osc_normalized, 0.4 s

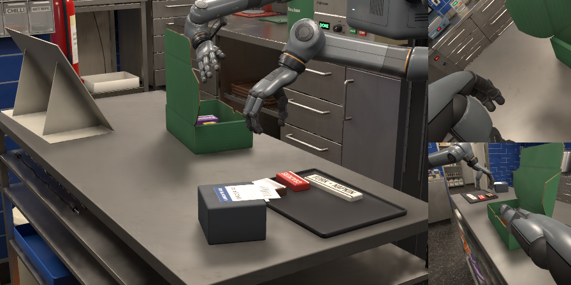R 454 -269 958, -47 45 -76, 57 81 12, 28, tips 58 103 74, 33 142 97, 6 153 101, -21 141 102. L 538 269 955, -6 0 -100, -99 -10 6, 57, tips 17 -9 123, 27 -83 125, 6 -83 124, -16 -84 121. Base. Camera 1140 1725 1404, -29 -91 -30, -95 31 -1

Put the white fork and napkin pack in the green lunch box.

[0.000, 0.000, 0.000, 0.000, 0.000, 0.000, 0.43, 0.000, 0.000, 0.000, 0.000, 0.000, 0.000, 0.000, 0.000, 0.000, 0.000, 0.000, 0.000, -0.260, 0.541, -0.037, 0.007, -0.041, 0.123, 0.29, 0.003, -0.056, -0.006, -0.003, 0.047, -0.003, 0.000, 0.023, -0.003, -0.001, 0.010, 0.000, 0.000, 0.000, 0.000]
